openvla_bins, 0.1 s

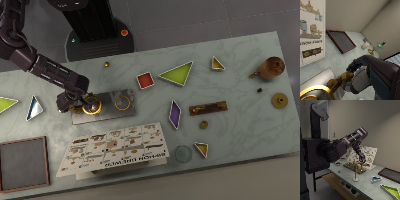R -340 29 1145, 0 17 99, -91 42 -7, 28, tips 13 19 104, 20 60 105, 5 60 104, -9 36 47, -18 35 43. Base. Camera 1266, 0 -18 -98

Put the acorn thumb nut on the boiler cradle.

128 128 128 128 122 93 89 128 128 128 128 128 128 128 128 128 128 128 128 128 128 128 128 128 128
